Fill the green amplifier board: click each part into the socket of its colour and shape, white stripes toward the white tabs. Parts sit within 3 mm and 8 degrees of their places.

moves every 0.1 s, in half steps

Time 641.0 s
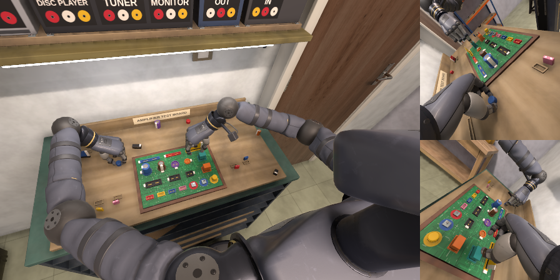C552 R506661363500600500406500466019t515523625i515571626m507543573r490540566l478539559e606624365 L431675355500600500401500483006t515467624i516437625m506455563r490458556l478458551e438621284

R517486509500496500500t500502500i500498500 L501476499
R535474520500490500500t501507499i501494499l501500500 L507452499e488480490
R560474535500484500500t500502500i500499500 L528432495500502500500e482476478
R582482547500478500500i499500500 L553428489500506500500
R594490552500474500500i499501500 L578442484500510500500
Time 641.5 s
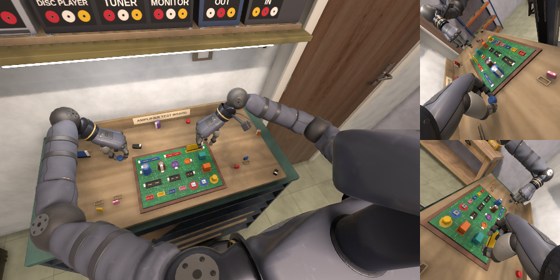C552 R518656370500600500410500456015t515526625i515569625m507543574r490540566l479539559e614622366 L437662353500600500401500485006t515467624i516437625m506455563r490458556l478458551e435617279

R597496555499474499500 L597462481500512500500
R596498556499474499500 L604482477499512499500
R596500556500474500500m499500501 L606492478499512499500
R596502556500474500500 L608498479499512499500
R597502555500472497500e534480501 L608500479500514500500e503510500
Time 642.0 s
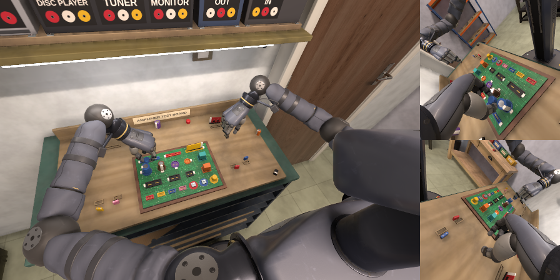C552 R545655385499600500424499435016t515525625i515568625m506543574r490540566l479539559e628620366 L465656348500600500400500497006t515467624i516437625m506455563r490458556l478458551e434620274

R596500556500472497500 L608502479501514499500e505510506
R596502556500474500500 L606500478500512497500
R596506556500474500500 L607502477499512499500
R593514553501474499500 L608504479500512500500
R579522547500478497500 L607508480500512500500
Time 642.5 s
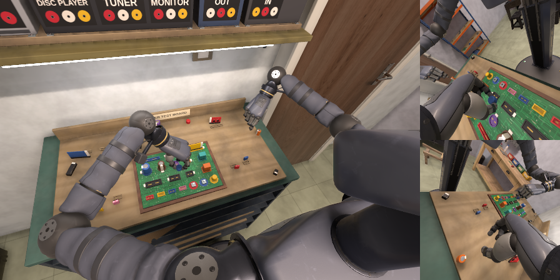C552 R571657400499600500442499418016t515525625i515568625m506543574r490540566l479539559e634616366 L494657342499600500400499509006t515467624i516437625m506455563r490458556l478458551e437624279

R561532536500482497500 L601514480499512499500
R535534520 L587524482500510497500
R514530509501496499500 L567532484500508497500
R504520502 L539534489500506500500
R499510499 L516530496
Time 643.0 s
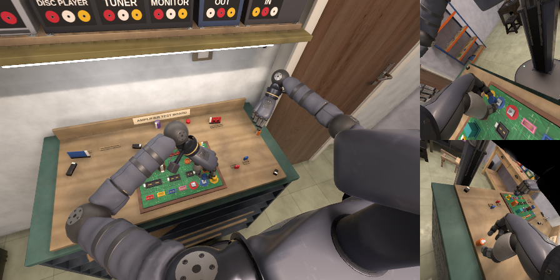C552 R580664406500600500450500414016t515525625i515568625m506543574r490540566l479539559e633617366 L515664338500600500402500518006t515467624i516437625m506455563r490458556l478458551e444631286

R499504499500500500500 L503520500
L500510500
hold
hold
L500500500
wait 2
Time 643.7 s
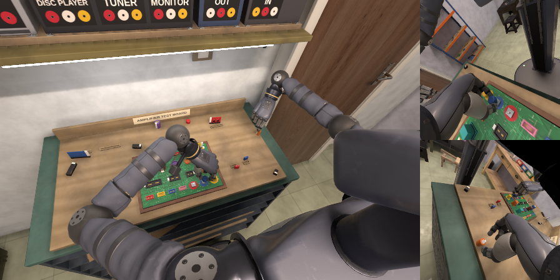C552 R580665406500600500450500414016t515525625i515568625m506543574r490540566l479539559e633617366 L516666338500600500402500518006t515467624i516437625m506455563r490458556l478458551e444632285

R500518497500496500500 L496504498502500493500
R502534496500492500500 L494508497505500487500
R499532496500494500500 L496514498
R499520499 L499518499e497502491
L500512500e497498497
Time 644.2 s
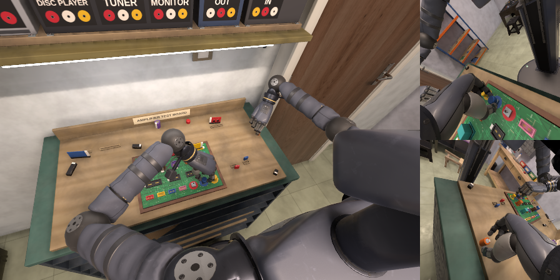C552 R580671405500600500453500412016t515525625i515568625m506543574r490540566l479539559e632619365 L515669337505600502402505518006t515467624i516437625m506455563r490458556l478458551e444634282

R503504500 L500504500500500500500
L500502500t501490497i501512496r500499500
hold
hold
hold
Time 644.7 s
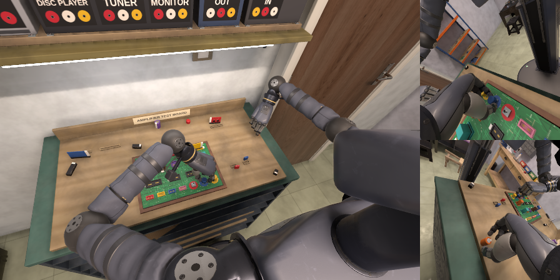C552 R580671405500600500453500412016t515525625i515568625m506543574r490540566l479539559e632620365 L515670337505600502402505518005t515467624i515438625m506455563r490457556l478458551e443634282

R500500500t500506500i500496500 Lt501495499i501506499
Lt499500500i500499500
R499502499t500506500i500495500 Lt500502500i500498500
Rt500506500i500495500 L500500500t500503500i500498500
R500500500t500505500i500495500 Lt500503500i500498500
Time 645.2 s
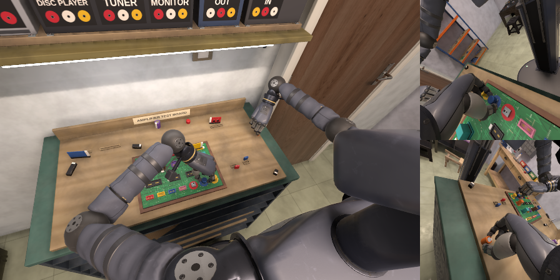C552 R580672405500600500453500412006t515532625i515563625m506543574r490540566l479539559e632620365 L515670337505600502402505518009t515469624i515435625m506455563r490457556l478458551e443634282

Rt500501500i501495500 L501494499i500498500
Rt501504498i501496498 L501478499t500503500i500499500m500500502r500501502l500501501
Rt501509497i501492497m500500498r500500498l500500498 L503466500m500502504r500503503l501502503
Rt501514495i501490496m501500497r500500497 L520474498498500504500m500501507r500502506l501502505
Rt501512496r500500497l501500497 L538490494495500510500m500500505
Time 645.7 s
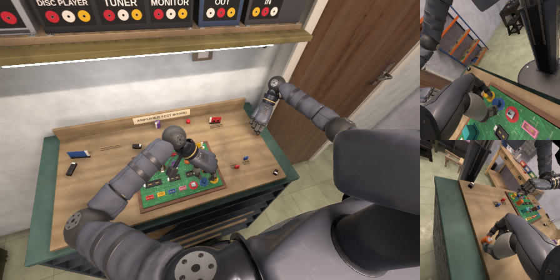C552 R580671405500600500453500412004t515533624i515562625m506543573r490540564l479540558e632620365 L517665337504600502402504518013t515473624i515433625m506457567r490460560l479460554e444632284

Rm500500497r500500497 L531502495497500508500m500500503r500500503
Ri502489497m500500497r500500497l501501498 L514510498m500500502r500500502l500500502
Rm500500497r500500497l500500498 L501520499m500500502r500500502
L499528499500500500500m500500502r500500502l500500502
Rm500500497r500501497l500500498 L499534499m500500502r500500502l500500502
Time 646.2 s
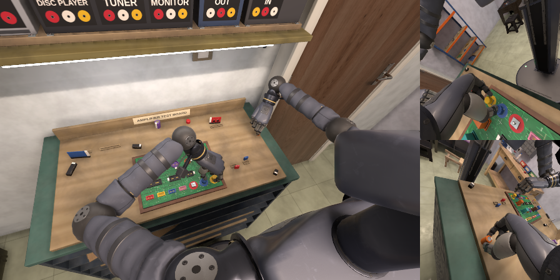C552 R580671405500600500453500412004t515534624i516562625m507543569r490540560l479540554e632620365 L521666337500600501402500518012t515472624i515433625m506457571r490460564l478461558e446633287

L500540500t500502501m500500502r500500502
L500540500m500500502
Rt501510497m500500497r500501498l500501498 L499536499
L496518498t500502502
L497498500t500502502
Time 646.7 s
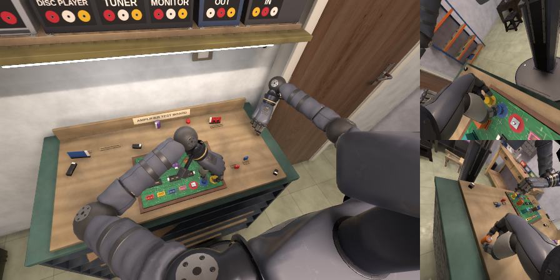C552 R580671405500600500453500412004t515534624i516562625m507544564r490541557l478541552e632620365 L521666337498600501402498518012t515472624i515433625m507457574r490460566l478461559e446633288

Rm500501498r499502499l500501499 L497484500
L499476499t500503501
L500482497t500499500
Lt500499499
hold
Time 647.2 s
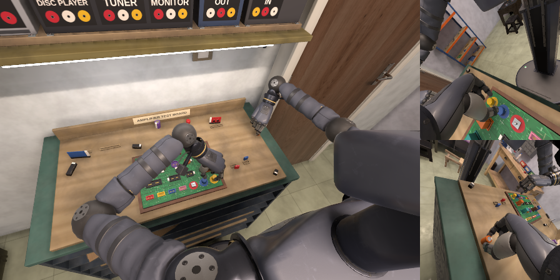C552 R580671405500600500453500412004t515534624i516562625m507545563r490543556l478542551e632620365 L521663336500600500402500518014t515474625i515433625m507457574r490460566l478461559e446632288

hold
R499478499 L483486497500496500500t500502500i500498500
R497454497500502500500e510478505 L462474489500492500500
R485438492500514500500e517476503 L434474482500486500500
R474436486500526500500e523486498 L410482474500480500500
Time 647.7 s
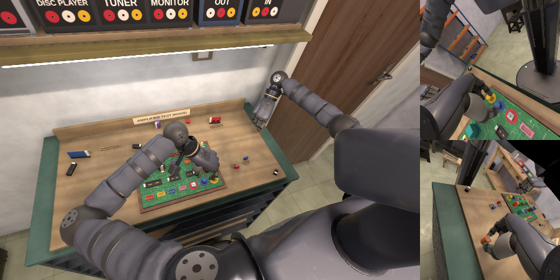C552 R579663404500600500449500414004t515534624i516562625m507545563r490543556l478542551e634616366 L513659335500600500401500512016t515475624i515432625m506457574r490460566l478461559e441628282

R467452482500532500500e524496494 L398490472500478500500
R464472479500536500500e526500492 L394496471500478500500
R465490480500538500500 L392498472499476501500
R465496480499538501500 L393500473499476501500
R465498480499538501500 L393500473500478500500
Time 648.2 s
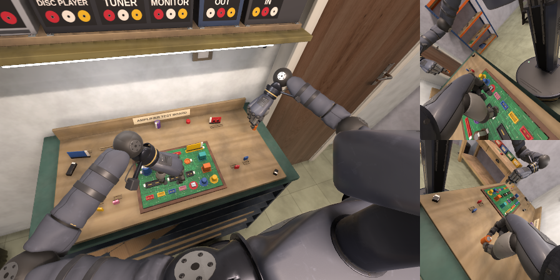C552 R569656399500600500424500435004t515534624i516562625m507545563r490543556l478542551e640617364 L484657327500600500401500490016t515475624i515432625m506457574r490460566l478461559e430618256

R463498480501536501500 L393500473500478500500
R464500479501536501500 L392502472500476500500
R464500479500538500500 L394504471500476500500
R465502480500538500500 L395508472499478501500
R464500482500538500500 L398514475499478501500
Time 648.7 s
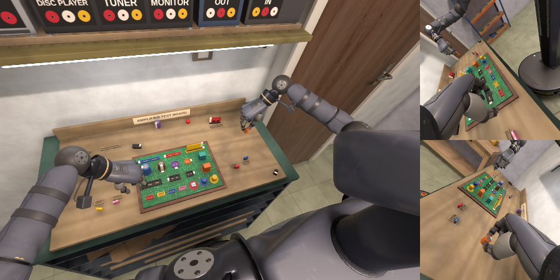C552 R559656394500600500406500466004t515534624i516562625m507545563r490543556l478542551e645619361 L455658319500600500405500468016t515475624i515432625m506457574r490460566l478461559e428605237

R464500482500538500500 L412524478500480500500
R464500479499536501500 L433534483500486500500
R464500479500536503500e504498499 L462536489499492501500
R463500480501538501500 L485532495
R465500480500538500500 L497522500
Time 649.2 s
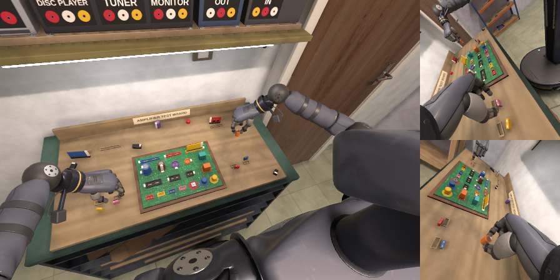C552 R549656388500600500400500500004t515534624i516562625m507545563r490543556l478542551e646620361 L439666315500600500409500458016t515475624i515432625m507457574r490460566l478461559e429602233

R464500479500538500500 L500510500
R463500480500538500500 L500504500
R464500479500538500500
R464500479500538500500
R465498480500536500500
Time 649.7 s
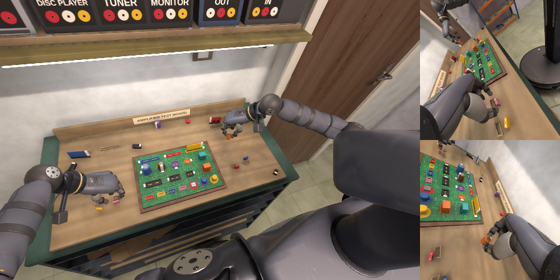C552 R539656383500600500406500535004t515534624i516562625m507545563r490543556l478542551e640621362 L439667315500600500409500458016t515475624i515432625m506457574r490460566l478461559e429603233

R464498482500536500500
R463500480500538500500
R463502477500538500500
R464500479500538500500
R465500480500538500500
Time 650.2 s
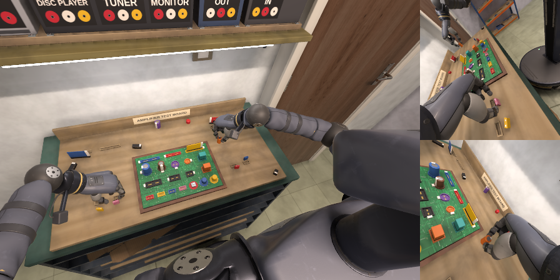C552 R529656377500600500424500565004t515534624i516562625m507545563r490543556l478542551e627625364 L439667315500600500409500458016t515475624i515432625m506457574r490460566l478461559e429603233

R464500479500538500500
R464500479500538500500
R463500480500536500500
R463500480500536500500e431502496
R464500479500538500500
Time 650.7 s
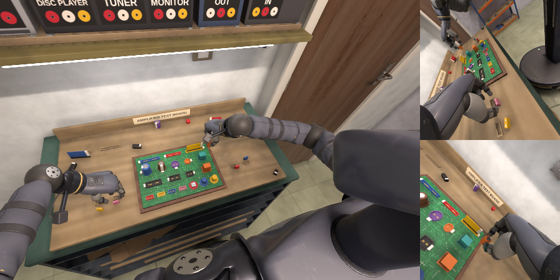C552 R519656372500600500452500588004t515534624i516562625m507545563r490543556l478542551e609628364 L439667315500600500409500458016t515475624i515432625m507457574r490460566l478461559e429603233

R465500480500538500500
R464500479500536500500e430492492
R464500479500536500500e432470498
R463498480500536500500e434458499
R463500480500538500500e432456495
